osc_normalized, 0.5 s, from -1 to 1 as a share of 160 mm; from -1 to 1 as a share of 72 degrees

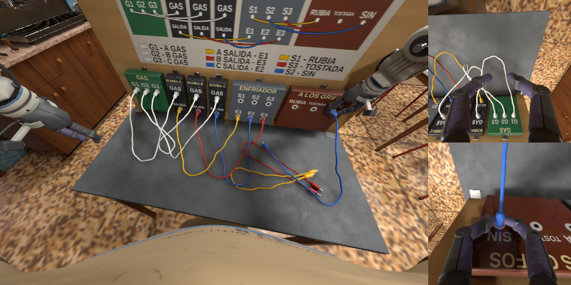R 523 -489 172, 30 -5 -95, 16 99 0, 9, tips 0 -12 145, 0 13 146. L 339 362 241, 21 -4 -98, 17 99 0, 27, tips 0 22 146, 0 -22 146. Base. Head 0 54. Camera 88 0 567, 59 0 -81, 0 -100 0

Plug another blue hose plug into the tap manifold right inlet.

[-0.076, 0.014, 0.064, 0.000, 0.000, 0.000, 0.66, 0.000, -0.197, 0.086, 0.000, 0.268, 0.143, 0.007, -0.002, -0.002, 0.000, 0.000, 0.000, 0.57, 0.000, 0.000, 0.000, 0.000, 0.000, 0.000, 0.000, 0.000, 0.000, 0.000, 0.000]
